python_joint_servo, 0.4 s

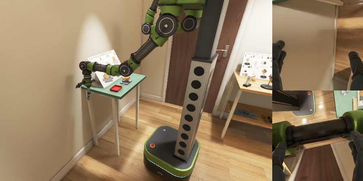R joints -4 77 129 -3 114 2, 277 -204 1396, 0 0 -100, 100 0 0, 126, tips 0 -75 146, 12 74 147, -12 74 147. L joints 18 36 58 -13 -103 -16, 690 442 817, 45 16 -88, -89 4 -45, 126, tips 0 75 145, 12 -74 147, -12 -74 147. Torso joints 604. Base. Camera -278 1050 1381, 51 -73 -46, -82 -58 1
right.servo_j([-0.070, 1.341, 2.254, -0.049, 1.994, 0.034])
right.gripper.move(0.126)
right.move_thumb(0.000, -0.075, 0.146)
right.move_index(0.012, 0.074, 0.147)
right.move_middle(-0.012, 0.074, 0.147)
left.servo_j([0.311, 0.629, 1.005, -0.221, -1.802, -0.285])
left.gripper.move(0.126)
left.move_thumb(0.000, 0.075, 0.145)
left.move_index(0.012, -0.074, 0.147)
left.move_middle(-0.012, -0.074, 0.147)
torso.move(0.604)
base.move(0.000, 0.000, 0.000)

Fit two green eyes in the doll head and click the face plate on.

right.servo_j([-0.068, 1.341, 2.253, -0.048, 1.994, 0.033])
base.move(0.010, -0.003, -0.011)
